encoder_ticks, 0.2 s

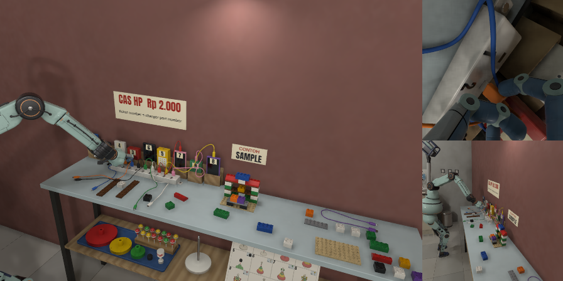R joints 51 55 80 93 37 -122, 532 -493 44, 76 -9 -65, 64 -7 76, 24, tips 0 27 98, 15 8 131, -13 8 132. Torso joints 282. Base. Camera -866 -1158 829, 91 13 -39, 15 -99 4
2634,2674,2954,3104,2464,662,24,0,27,98,15,8,131,-13,8,132,282,0,0,2048

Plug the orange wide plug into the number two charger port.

2634,2678,2950,3098,2464,668,8,0,27,98,9,6,129,-7,5,128,281,0,0,2048
